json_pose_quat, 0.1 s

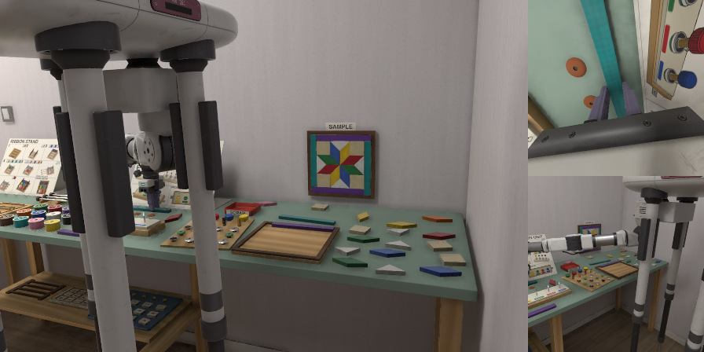R 755 467 20, -1 -1 -100, 100 1 -1, 24. Base. Camera -584 -583 479, 90 38 -21, 38 -93 -4
{"arm": {"position": [0.755, 0.467, 0.020], "rotation": [0.000, -0.704, -0.710, 0.005], "gripper": 0.024}, "base": [0.000, 0.000, 0.000]}

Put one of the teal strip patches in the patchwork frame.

{"arm": {"position": [0.755, 0.467, 0.027], "gripper": 0.019}}
